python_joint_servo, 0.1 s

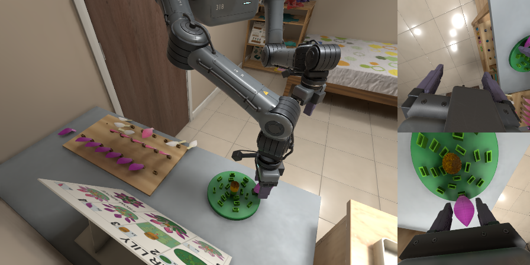R joints 71 23 -97 50 -66 -3 62, 594 -236 858, 3 3 -100, -83 56 0, 55. L joints 24 -13 -26 88 0 -115 28, 500 -4 990, 0 0 -100, 0 -100 0, 94. Torso joints 519. Base. Camera 800 -583 1421, -64 37 -67, 51 86 -2
right.servo_j([1.243, 0.401, -1.698, 0.878, -1.144, -0.056, 1.076])
right.gripper.move(0.055)
left.servo_j([0.426, -0.219, -0.452, 1.531, 0.006, -2.007, 0.493])
left.gripper.move(0.094)
torso.move(0.519)
base.move(0.000, 0.000, 0.000)

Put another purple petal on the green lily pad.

right.servo_j([1.248, 0.417, -1.690, 0.903, -1.153, -0.064, 1.092])
